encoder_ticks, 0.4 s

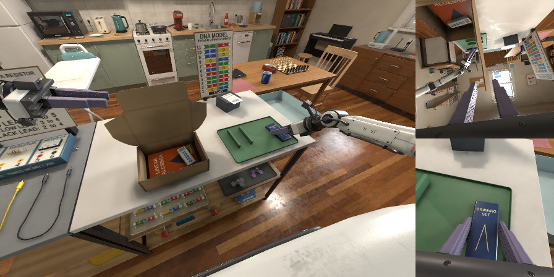R joints 37 78 -55 79 -84 31 -18, 556 -543 21, 65 9 -76, 14 -99 0, 59. L joints 65 34 -30 56 -61 90 111, 599 165 304, 7 -96 -25, 100 7 0, 35. Torso joints 370. Base. Head -17 46. Camera 147 -24 520, 67 -21 -72, -30 -96 0
2468,2939,1418,2947,1094,2400,1845,59,2787,2438,1704,2680,1356,3072,3313,35,370,0,0,2048,1852,2568

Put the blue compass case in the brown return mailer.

2475,2950,1421,2962,1088,2411,1858,49,2787,2438,1705,2681,1356,3071,3313,35,370,0,0,2048,1852,2566
